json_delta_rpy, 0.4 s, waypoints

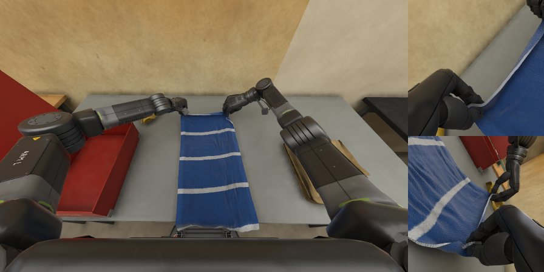R 635 -130 71, 26 25 -93, -23 95 19, 0, tips 15 41 125, 22 51 126, 4 51 127, -12 47 122, -28 49 109. L 633 109 72, 19 -8 -98, -91 37 -21, 0, tips 14 -43 124, 22 -53 126, 5 -55 127, -13 -47 121, -28 -49 110. Base. Head 0 52. Camera 84 0 599, 60 0 -80, 0 -100 0

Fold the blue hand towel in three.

{"right": {"position": {"x": -0.1, "y": -0.1, "z": 0.3}, "rotation": {"roll": 0.0, "pitch": -0.1, "yaw": 0.0}, "thumb": {"thumb_x": 6.7, "thumb_y": 41.7, "thumb_z": -24.5}, "index": {"index_x": -3.8, "index_y": -25.7, "index_z": -13.0}, "middle": {"middle_x": 1.6, "middle_y": -15.4, "middle_z": -9.1}, "ring": {"ring_x": 0.1, "ring_y": 0.1, "ring_z": -0.3}, "little": {"little_x": 0.1, "little_y": 0.7, "little_z": 0.0}}, "left": {"position": {"x": -0.5, "y": 0.1, "z": 0.3}, "rotation": {"roll": 0.1, "pitch": 0.0, "yaw": 0.0}, "thumb": {"thumb_x": 6.0, "thumb_y": -38.8, "thumb_z": -23.0}, "index": {"index_x": -3.2, "index_y": 26.5, "index_z": -13.2}, "middle": {"middle_x": -0.3, "middle_y": 16.5, "middle_z": -8.8}, "ring": {"ring_x": 0.0, "ring_y": 0.1, "ring_z": 0.0}, "little": {"little_x": 0.1, "little_y": -0.4, "little_z": 0.0}}, "base": {"forward": 22.5, "left": 0.0, "turn_left": 0.1}, "head": {"pan": 0.0, "tilt": -0.1}}
